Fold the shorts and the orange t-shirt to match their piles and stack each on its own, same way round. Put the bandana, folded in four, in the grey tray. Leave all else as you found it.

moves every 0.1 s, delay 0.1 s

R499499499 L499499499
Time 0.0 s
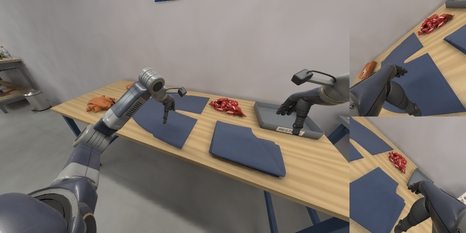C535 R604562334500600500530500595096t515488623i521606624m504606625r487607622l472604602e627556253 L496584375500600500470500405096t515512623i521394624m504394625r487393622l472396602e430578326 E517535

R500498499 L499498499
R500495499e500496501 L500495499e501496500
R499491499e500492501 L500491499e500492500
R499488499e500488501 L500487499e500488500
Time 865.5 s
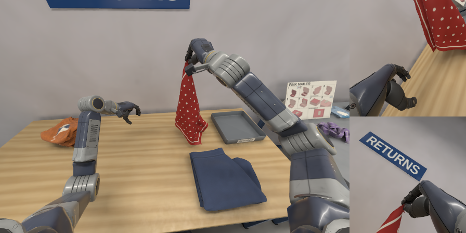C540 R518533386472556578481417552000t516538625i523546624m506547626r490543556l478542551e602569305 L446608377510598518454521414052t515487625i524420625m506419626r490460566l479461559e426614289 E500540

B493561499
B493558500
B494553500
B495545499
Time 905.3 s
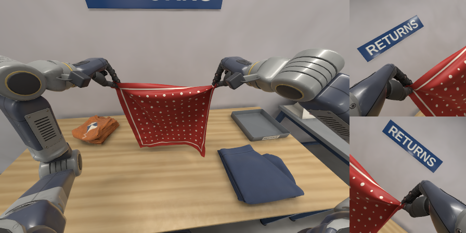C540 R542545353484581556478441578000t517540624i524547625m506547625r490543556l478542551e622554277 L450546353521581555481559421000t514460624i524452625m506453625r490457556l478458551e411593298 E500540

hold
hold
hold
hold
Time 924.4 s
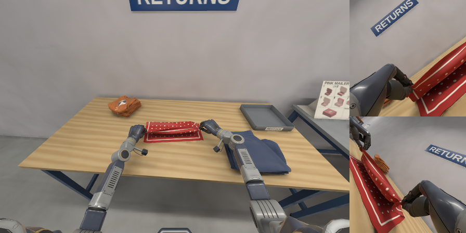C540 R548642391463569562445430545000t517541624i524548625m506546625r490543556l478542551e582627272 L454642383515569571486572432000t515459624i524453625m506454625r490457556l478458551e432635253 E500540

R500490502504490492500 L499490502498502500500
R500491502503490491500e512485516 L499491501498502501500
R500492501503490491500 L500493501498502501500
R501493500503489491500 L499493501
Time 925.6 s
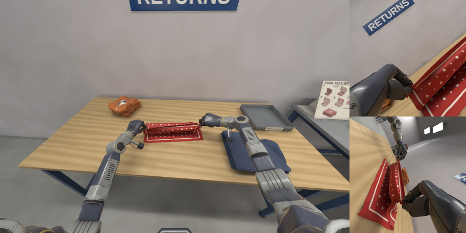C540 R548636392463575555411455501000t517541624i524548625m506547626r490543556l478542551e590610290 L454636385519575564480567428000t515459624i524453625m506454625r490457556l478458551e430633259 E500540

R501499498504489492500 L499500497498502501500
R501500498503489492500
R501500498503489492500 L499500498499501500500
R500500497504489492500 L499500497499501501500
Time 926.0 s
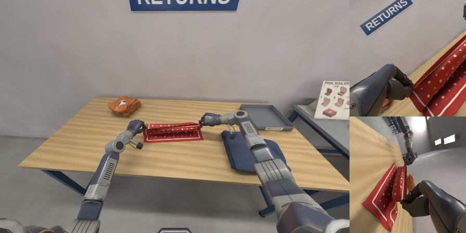C540 R548636392462576553407466483000t517541624i524548625m506547626r490543556l478542551e589604296 L454636384520576562478565427000t515459624i524453625m506454625r490457556l478458551e429632259 E500540

R501501497504489492500 L499501497499501501500
R501502496503489492500 L499501497499502500500
R501502496503489492500 L498502497498502501500
R501502496504489492500 L498503496
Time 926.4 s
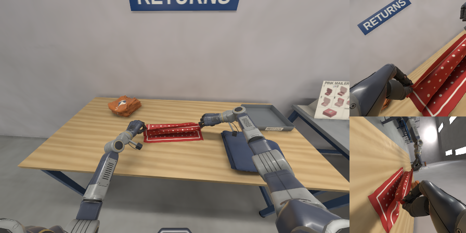C540 R548637391462577551409478466000t517541624i524548625m506547626r490543556l478542551e587598301 L454637383521577560476563427000t515458624i524453625m506454625r490457556l478458551e428632259 E500540

R501502496503491493500 L498502496
R501502496502494495500 L498501497499501500500
R501501497501497497500 L498500498
L498500499
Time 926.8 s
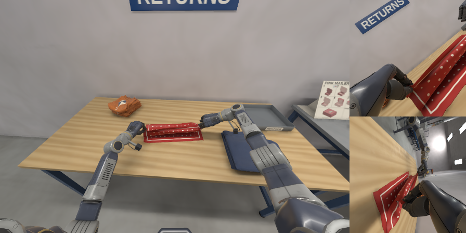C540 R548638390463578550412487455000t517541624i524548625m506547626r490543556l478542551e585594304 L454638382521579558474562426000t515458624i524452625m506454625r490457556l478458551e428632259 E500540

hold
hold
hold
R502502496499500499500 L498501496501500500500
R502505494 L498504494502500500500
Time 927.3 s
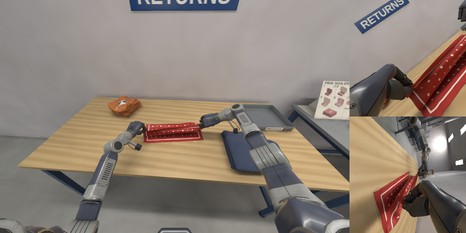C540 R548638390463578550412487454000t517541624i524548625m506547626r490543556l478542551e585594304 L454638382521579558474562426000t515458624i524452625m506454625r490457556l478458551e428632259 E500540

R502509491498500498500 L498507491503499500500
R503511490497501497500 L498510490504499500500
R503512490496501497500 L498512490504500500500
R503512490496501497500 L498513491503500499500
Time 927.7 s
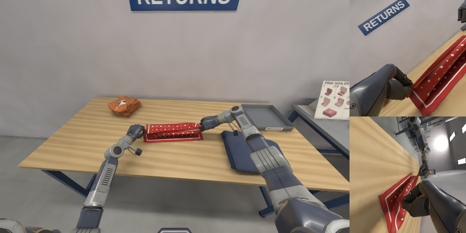C540 R548642387465581547412488455000t517541624i524548625m506547626r490543556l478542551e586596303 L455642379521576562475565429000t515458624i524452625m506454625r490457556l478458551e431634254 E500540

R502513490497501497500e504503497 L497513492503499499500
R502513491497502497500 L497513493
R502514491497502497500 L497514494502500500500
R502514492497502498500 L497515495502500500500
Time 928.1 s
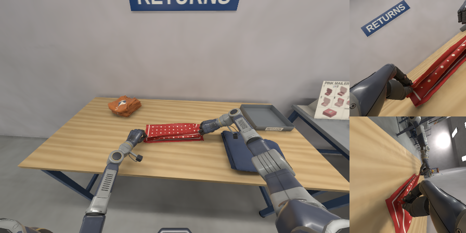C540 R549648383469585543411489457000t517541624i524548625m506547626r490543556l478542551e588598301 L455648376522573564476568431000t515458624i524452625m506454625r490457556l478458551e435636249 E500540

R501511494497502498500 L497512496
R501508495498502498500 L497509497501500500500
hold
hold
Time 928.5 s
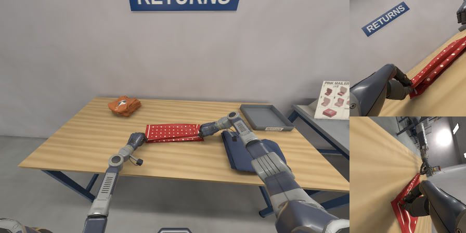C540 R548652381471586541409489459000t517541624i524548625m506547626r490543556l478542551e588600299 L455653375523572566476569432000t515458624i524452625m506454625r490457556l478458551e437636247 E500540

R502500498
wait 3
L497500498
R502500497 L497500497 B502500500
R502500494 L497499495 B504500500
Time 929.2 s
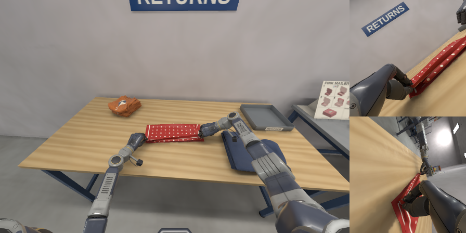C540 R548652381471586541409489459000t517541624i524548625m506547626r490543556l478542551e588601299 L455653375523572566476569432000t515458624i524452625m506454625r490457556l478458551e437636247 E500540

R502500492 L497499493 B506500500
R502501490 L497500491 B508500500
R501500488 L497499489 B511500500
R502500487 L497499487 B512500500
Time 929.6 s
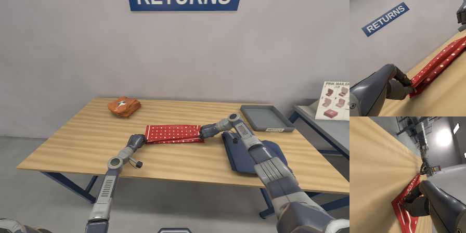C540 R549652378471586541409490459000t517541624i524548625m506547626r490543556l478542551e590603296 L455653372523572566476570432000t515458624i524452625m506454625r490457556l478458551e440637245 E500540

R502500486 L496499487 B513500500
R501500484 L497500485 B514500500
R501500483 L497499483 B515500500
R502500483 L497499483 B516500500
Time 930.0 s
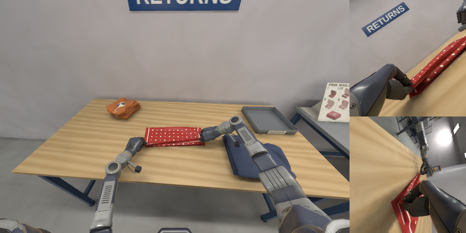C540 R548652372471586541409490459000t517541624i524548625m506547626r490543556l478542551e593608290 L455653366523572566476570432000t515458624i524452625m506454625r490457556l478458551e447638240 E500540

R502500483e508506487 L497499483 B516500500
R501500483 L497499484 B516500500
R501499483 L497499484 B515500500
R501499484 L496500484 B514500500
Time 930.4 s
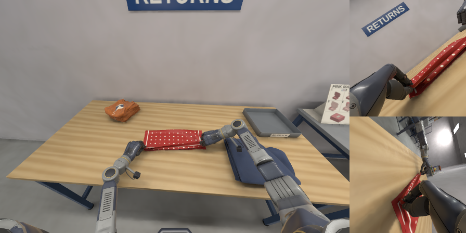C540 R549653365471586541409490459000t517541624i524548625m506547626r490543556l478542551e596611283 L455653359523572566476570432000t515458624i524452625m506454625r490457556l478458551e456637235 E500540

R501499485 L497499485 B513500500
R501500486 L497499486 B512500500
R501500488 L497499488 B511500500
R501499490 L496500490e513498499 B510500500
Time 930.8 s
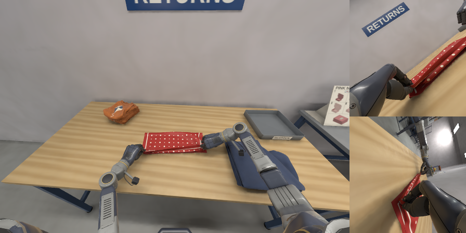C540 R548653359471586541409490459000t517541624i524548625m506547626r490543556l478542551e597615278 L455653353523572566476570432000t515458624i524452625m506454625r490457556l478458551e464636232 E500540

R501499492 L496500492 B508500500
R501500494 L497499494 B505500500
R501499495 L497499496 B503500500
L497499497
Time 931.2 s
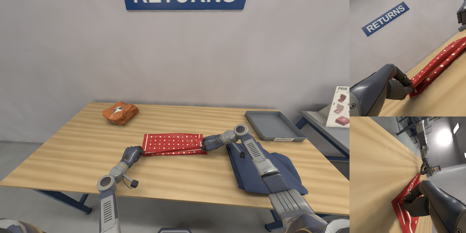C540 R548653356471587541409489459000t517541624i524548625m506547626r490543556l478542551e597616275 L455653350523572566476569432000t515458624i524452625m506454625r490457556l478458551e469635232 E500540

hold
hold
hold
R499495501500501501500 L500496501500500500500
R499491504500503501500 L500491503
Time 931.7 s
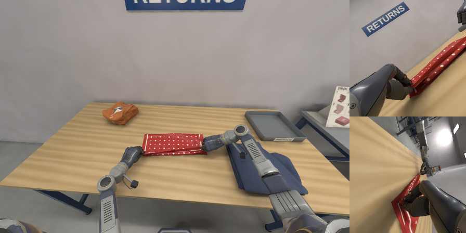C540 R549653356471587541409489459000t517541624i524548625m506547626r490543556l478542551e597617275 L455653350523572566476570432000t515458624i524452625m506454625r490457556l478458551e469635232 E500540

R500486507500505502500 L498485505499499500500
R500482510500507502500 L498482508499498501500
R499481511500508502500 L498480509499498501500
R499481511500507503500 L498480510
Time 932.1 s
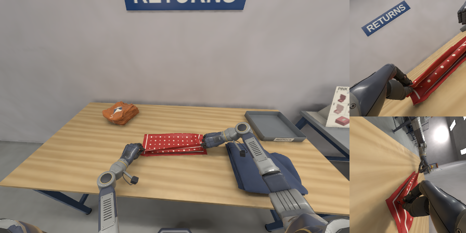C540 R548647359471586543407487465000t517541624i524548625m506547626r490543556l478542551e597616276 L455648353522573565476569431000t515458624i524452625m506454625r490457556l478458551e466636233 E500540

R499481512499507503500 L497481510499498500500
R499482513499508503500 L497482511499498501500
R499482513500508503500 L498482511499499501500
R499483513500508503500 L498482512
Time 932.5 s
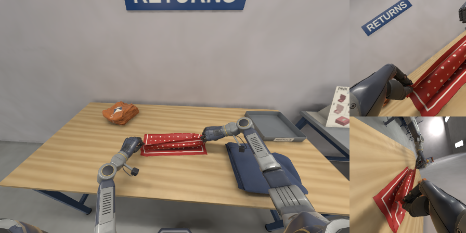C540 R548640365473585545405483475000t517541624i524548625m506547626r490543556l478542551e597614279 L455640357521574564478567429000t515458624i524452625m506454625r490457556l478458551e457637236 E500540

R499482513500509504500 L497482513499500500500
R499482513500509504500e502495504 L498481514499500501500
R499481514501509504500 L497481514499499501500
R499481515501509504500 L498482514499500500500
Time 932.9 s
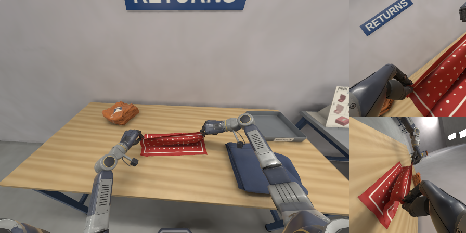C540 R547633371474584548404478486000t517541624i524548625m506547626r490543556l478542551e598612281 L454633363520576562477565428000t515458624i524452625m506454625r490457556l478458551e444637241 E500540

R499482515500509504500 L498483515499500500500
R499484515500509504500 L497484516499500501500
R499486516500509504500 L497484517499500501500
R498487516500509504500 L498486517499500500500e476489524
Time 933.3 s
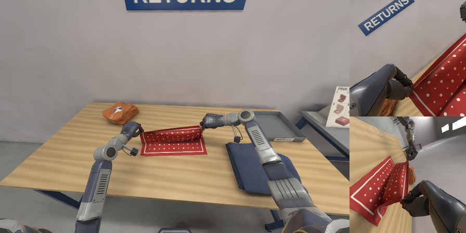C540 R547626378475582551404472498000t517542624i524549625m506547626r490543556l478542551e597611283 L454626370519577561477564426000t515458624i524452625m506454625r490457556l478458551e433635250 E500540

R498489517500509504500 L498489517499500500500
R499491517501509504500 L498491517499500501500
R499493518501507503500 L498493518
R499494519502506503500 L498494520
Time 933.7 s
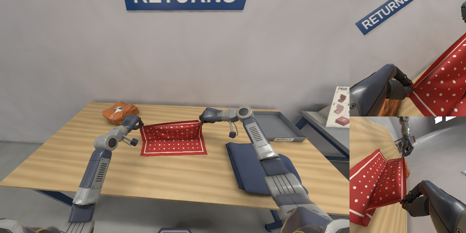C540 R546621385477581554406467510000t517542624i525549625m506547626r490543556l478542551e596609286 L453621378519579559476562425000t515458624i524452625m506454625r490457556l478458551e425631260 E500540

R498495520502505503500 L498495521500499500500
R498496521502505502500e495491513 L498495521
R498496521502505502500 L497496522
R498496520502504502500 L497496522
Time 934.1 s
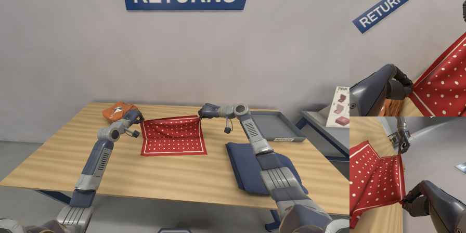C540 R546619395478579557409463516000t517542624i525549625m506547626r490543556l478542551e593607291 L452619387518579559476561425000t515458624i524452625m506454625r490457556l478458551e421626268 E500540

R499497519501504502500 L498497520
R499498518501504502500 L498498518
R499500517502504502500 L498501517501500500500
R499504515 L498503516502500499500
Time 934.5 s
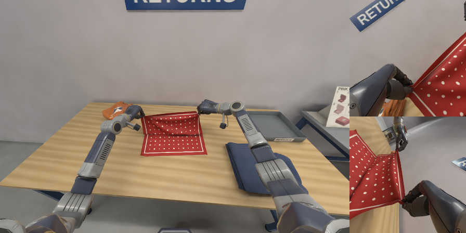C540 R545618404479577560411460521000t517542624i525549625m506547626r490543556l478542551e590603296 L452618396518579558476561425000t515458624i524452625m506454625r490457556l478458551e419621276 E500540

R499509515502501501500 L498509515503500499500
R499514515 L499515515
R499518513502500500500 L499519513503500499500
R499520511 L499521511
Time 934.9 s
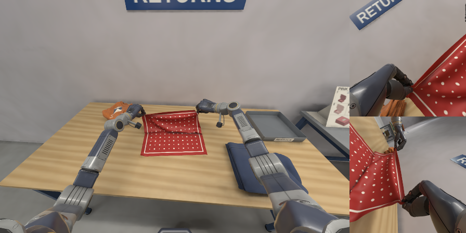C540 R544623411479576562412458522000t517542624i525549625m506547626r490543556l478542551e584601301 L451622404519577560477563426000t515458624i524452625m506454625r490457556l478458551e419619280 E500540

R499521507 L498522507503500500500
R500520503501501500500 L499520503503500500500e498497502
R500519498501500500500 L499520498502499499500
R500520494499499499500 L499520495502499499500
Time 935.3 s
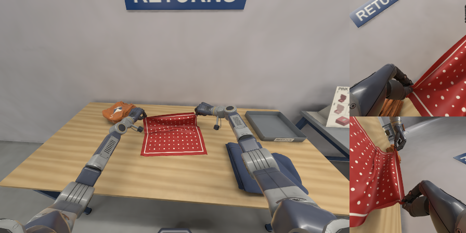C540 R544632415479575563412457521000t517542624i525549625m506547626r490543556l478542551e579600304 L451632408520575564477567429000t515458624i524452625m506454625r490457556l478458551e418618281 E500540

R501520491498499498500 L500521491502500499500
R501519489498499498500 L501520488503500500500
R502517487498499498500 L501518486503500500500
R502514486498499498500 L502515486
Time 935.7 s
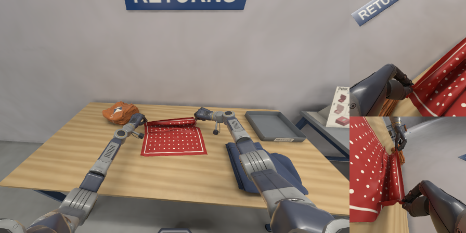C540 R544641413479576561411459520000t517542624i525549625m506547626r490543556l478542551e577602303 L451641405521572566479569431000t515458624i524452625m506454625r490457556l478458551e423623277 E500540

R502512484498497498500 L501511485502501500500
R502509483498495497500e508504494 L501508483
R502507481498495496500e510504493 L501507481
R502505480498495496500e509505491 L501506479
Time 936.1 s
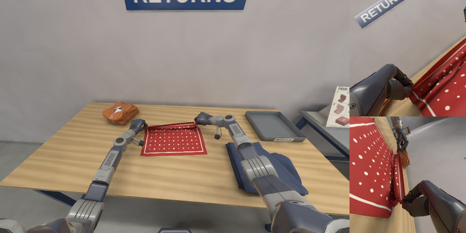C540 R545647406479579558409463517000t517542624i525549625m506547626r490543556l478542551e580606299 L451647399521570568479571433000t515458624i524452625m506454625r490457556l478458551e428628270 E500540

R502505478498494496500e508506491 L501506477
R502505477498494496500e509507490 L501505477501500499500
R502504476498494496500 L502504477
R502503477497494497500 L502503477
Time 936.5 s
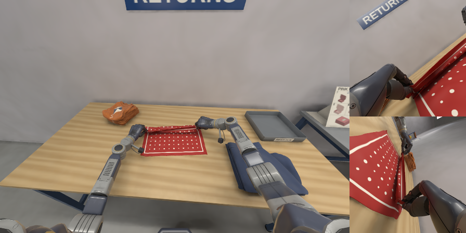C540 R545650398479582554405469510000t517542624i525549625m506547626r490543556l478542551e584609294 L452650390522570568479572433000t515458624i524452625m506454625r490457556l478458551e431633261 E500540

R503503478498494497500 L501503477
R503502478499493497500 L501503478
R502502478499492496500 L501502479
R502501478499492496500 L501501478
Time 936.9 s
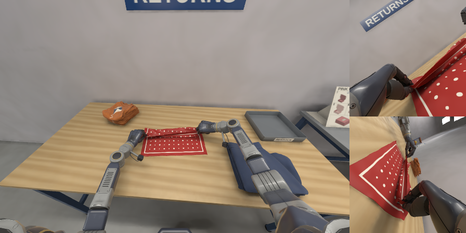C540 R546652388478584550404473502000t517542624i525549625m506547626r490543556l478542551e588613289 L453652380522569569479572434000t515458624i524452625m506454625r490457556l478458551e437636252 E500540

R502501478499492497500 L501501478
R502500478499492497500 L501501478
R503500478499492496500 L501501478
R503501478499491496500 L500501478
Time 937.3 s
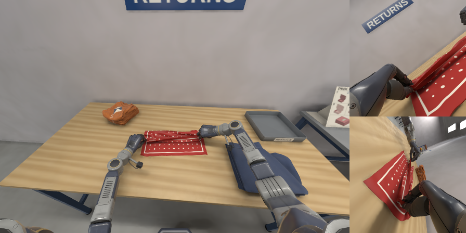C540 R547652379477585547403478491000t517542624i525549625m506547626r490543556l478542551e590615285 L454652371522569569479572434000t515458624i524452625m506454625r490457556l478458551e445637243 E500540

R502501478500491497500e508501493 L500502478
R502501479501492497500 L500502479
R502500482501493498500 L500501483
R502499487500495498500 L500500487
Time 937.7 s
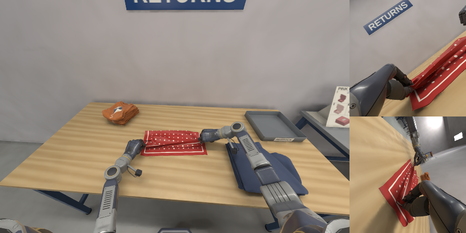C540 R547653370475586544404483480000t517542624i525549625m506547626r490543556l478542551e593616281 L454653362522569569479572434000t515458624i524452625m506454625r490457556l478458551e454637236 E500540

R501500493500497498500
L498500498
hold
hold
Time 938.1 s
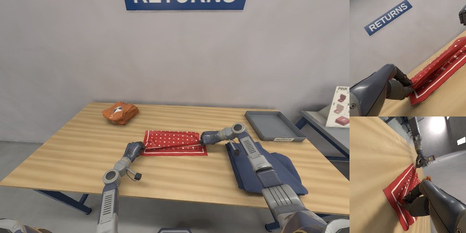C540 R548653367475587543404484475000t517542624i525549625m506547626r490543556l478542551e593617280 L455653359522570569479572434000t515458624i524452625m506454625r490457556l478458551e458637234 E500540

L499499499
R501498499
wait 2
R500499498t504538478 Lt505461478m497518488
R501499497t502527486i495488494m499489491r500499502l500499501 L499498499t503472486i495511494m499509493r500501502l500500501
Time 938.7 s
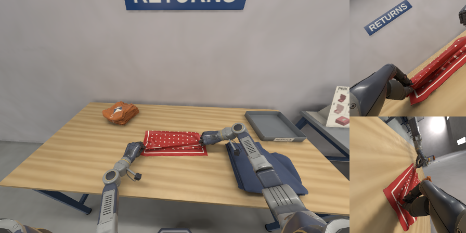C540 R548653366474587543404484475000t517542624i525549625m506547626r490543556l478542551e593617279 L455653359522570568479572434000t515458624i524452625m506454625r490457556l478458551e458637234 E500540

R501499497t499504497i499505499m500507498r500498505l501498505 Lt501497497i500494500m500492499r500502506l500501503
R501499497t499486500i500516500m501517499r500496507l500499505 L499498499t500515501i501484501m501480501r500503506l501503506
R500499496t498481501i501517500m502519500r500498507l501498507 L499498500t499519501i503484500m502479502r500501507l501502506
R499499496t498482501i500514499m501516501 L500497500t498518501i501487499m501484501
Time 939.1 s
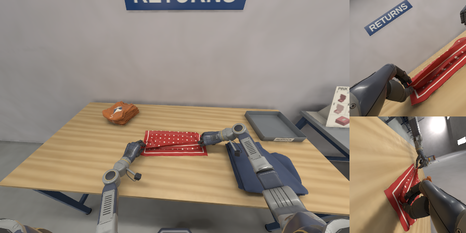C540 R548653365475587543404485475009t516536623i523560625m506559624r490540562l478540556e593617278 L454653359522570569479572434009t516464624i523440626m506440625r490460562l478461556e458637234 E500540

R499499496t499493501i500505500m500506501r500500502 L501498499t500506500i501494499m500495500r500499503
R500499496t500499500m500500501r500500501l500500501 L501498499i500499500r500500502l500500502
R500499496i500498500r500500501 L501498499m500502500
R499499496t500501500i500499500m500499500 L501498499t500499500m500501500
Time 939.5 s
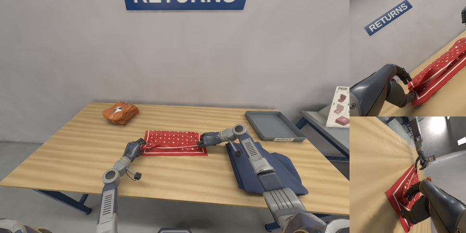C540 R548653364475587543404485475029t515525624i523569625m507569626r490540565l479539559e594618277 L455652359522570568479572434029t515475625i524431625m506431625r490460566l478461559e458637234 E500540

R499499496 L500498499
L500498499
R500499498
hold
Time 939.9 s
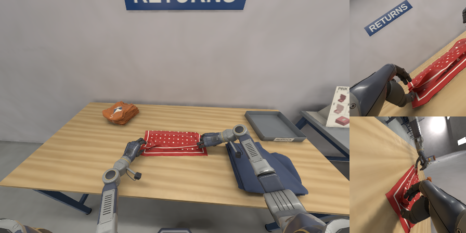C540 R548653363475587543404485475028t515525624i523568625m507568625r490540566l479539560e594618276 L455651359522570568479572434028t515474624i524432626m507432625r490460566l478461560e458637234 E500540

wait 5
R499499500
hold
hold
hold
R502496497 L494498496
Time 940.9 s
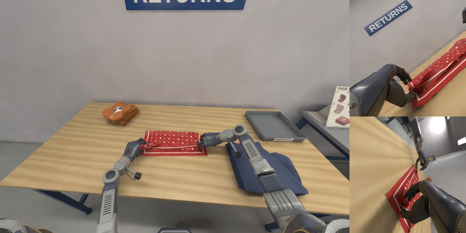C540 R548653363475587543404485475028t515526624i523568625m507568625r490540566l479539560e594618276 L455651359522570568479572434028t515474624i524432626m507432625r490460566l478461560e458637234 E500540

R505492495 L489497492
R508488493 L484496489
R509485492 L480495488
R509484492499503501500 L480494489499500501500
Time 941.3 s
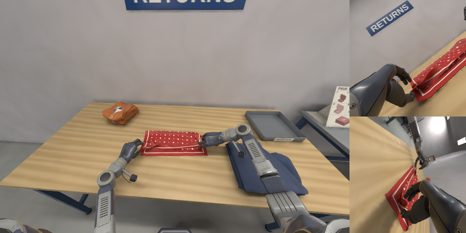C540 R550649361475587543404485475028t515526624i523568625m507568625r490540566l479539560e595618275 L450650356522570569479572434028t515474624i524432626m507432625r490460566l478461560e460637234 E500540

R509484493497508502500 L484493490497502501500
R509485492495511503500 L486491491496503501500
R508485492495513504500 L486489492495503502500
R508486493495514505500e503503487 L488488493494503502500
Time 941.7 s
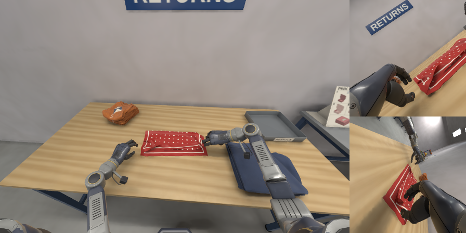C540 R555643358477588542403480488028t515526624i523568625m507568625r490540566l479539560e596619271 L443647352522573565476568431027t515474624i524432626m507432625r490460566l478461560e459637235 E500540

R508486494495514504500e503502488 L489487493494503502500
R508486494495514504500 L491487494495503502500
R507487495494514504500 L492486495495503502500
R506487496494513504500 L494487496494503502500
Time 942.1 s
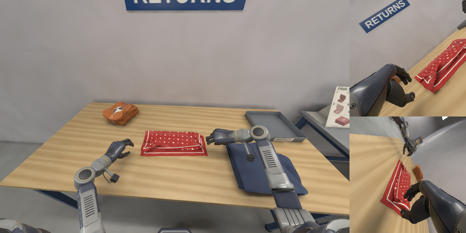C540 R558637356480590539404474511028t515526624i523568625m507568625r490540566l479539560e597622265 L439642349523579557471562427027t515474624i524432626m507432625r490460566l478461560e455638238 E500540

R505487497495514504500 L496487498494503502500
R504488498495514503500 L499488499495503502500
R504488499495514502500 L500488499496503503500
R504488499496515502500 L500489500496503503500e480499507
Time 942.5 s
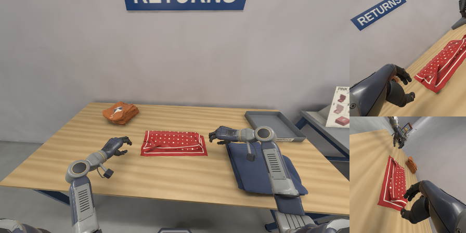C540 R561632355483592535410471533028t515526624i523568625m507568625r490540566l479539560e596623262 L437637348522584550466554423027t515474624i524432626m507432625r490460566l478461560e448638241 E500540

R503488499496515502500 L500489500496503502500
R502489498495514502500 L499490500495503502500
R503489498495514502500 L501489501495503503500
R503489499496515502500 L500489501496503503500
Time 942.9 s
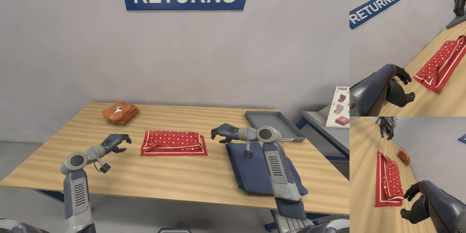C540 R563627355488594532421472554028t515526624i523568625m507568625r490540566l479539560e596624261 L437633348521588542460547421027t515474624i524432626m507432625r490460566l478461560e440637245 E500540

R503489499496515502500 L500489501496503502500
R502489499496514502500 L500490501496503502500
R502490499495514502500e503497503 L501490502496503502500
R502490499495515502500e504496504 L501490503495503502500
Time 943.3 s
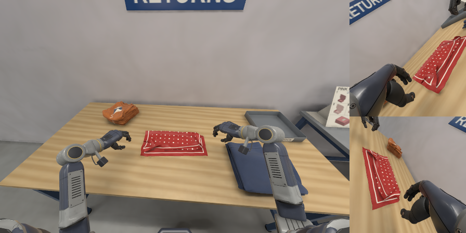C540 R564623354491596528435473572028t515526624i523568625m507568625r490540566l479539560e595624261 L437628349519591536455541421027t515474624i524432626m507432625r490460566l478461560e432635250 E500540

R502490499496515502500 L501490503495503503500
R501491499496514502500 L501490503496503503500
R501491499495514502500 L501490504496503502500
R501491500495515502500 L501490505496503502500
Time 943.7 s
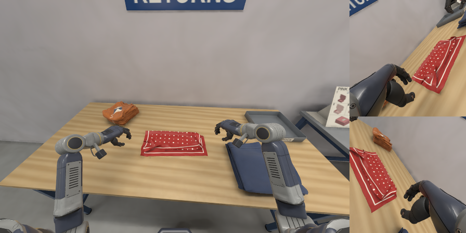C540 R565619354494597523454477586028t515526624i523568625m507568625r490540566l479539560e596623262 L438624350517594528450533420027t515474624i524432626m507432625r490460566l478461560e424632256 E500540

R501491500496514502500 L501491506496503502500
R500493499497511502500 L501492505497502502500
R500495499497508501500 L501494503498501502500
R500497499498505500500 L501497501499501501500
